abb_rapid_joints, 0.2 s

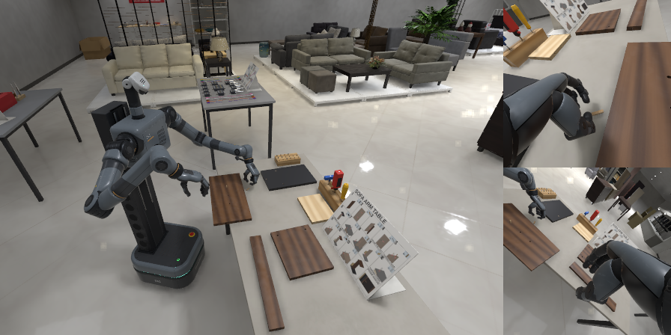R joints 12 67 19 123 87 -90 -1, 494 -339 1105, 1 1 -100, 82 58 1, 41, tips 17 18 123, 26 76 124, 6 75 124, -15 76 121. L joints 22 33 -22 85 57 -64 2, 598 198 763, -24 -26 -94, -91 40 12, 8, tips 17 -29 108, 25 -63 109, 6 -44 75, -13 -40 67. Torso joints 649. Base. Camera 927 -1120 1799, -19 81 -56, 98 22 -1
T_ROB_R: MoveAbsJ [11.7,66.7,18.5,123.1,86.5,-89.6,-1.2], vmax, fine, tool0;
T_ROB_R: g_MoveTo 41.4;
T_ROB_R: Set_thumb [16.6,17.7,123.4];
T_ROB_R: Set_index [26.2,75.8,124.3];
T_ROB_R: Set_middle [5.6,75.4,124.1];
T_ROB_R: Set_ring [-15.2,76.1,121.2];
T_ROB_L: MoveAbsJ [21.9,32.9,-22.2,84.8,56.6,-63.7,2.2], vmax, fine, tool0;
T_ROB_L: g_MoveTo 8.3;
T_ROB_L: Set_thumb [17.3,-28.8,108.0];
T_ROB_L: Set_index [25.4,-63.2,109.1];
T_ROB_L: Set_middle [5.6,-44.1,74.6];
T_ROB_L: Set_ring [-13.1,-40.2,66.6];
Set_torso [648.9];
Set_base [0.0,0.0,0.0];

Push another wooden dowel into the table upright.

T_ROB_R: MoveAbsJ [11.6,66.7,18.6,123.1,86.5,-89.6,-1.3], vmax, fine, tool0;
T_ROB_R: g_MoveTo 41.6;
T_ROB_R: Set_thumb [16.6,17.5,123.4];
T_ROB_R: Set_index [25.7,75.9,124.3];
T_ROB_R: Set_ring [-15.6,76.1,121.2];
T_ROB_L: MoveAbsJ [23.0,31.5,-21.8,79.5,55.5,-60.1,2.3], vmax, fine, tool0;
T_ROB_L: g_MoveTo 8.2;
T_ROB_L: Set_thumb [17.3,-28.8,108.1];
T_ROB_L: Set_index [25.3,-63.1,109.4];
T_ROB_L: Set_middle [5.6,-44.1,74.7];
T_ROB_L: Set_ring [-13.2,-39.8,67.1];
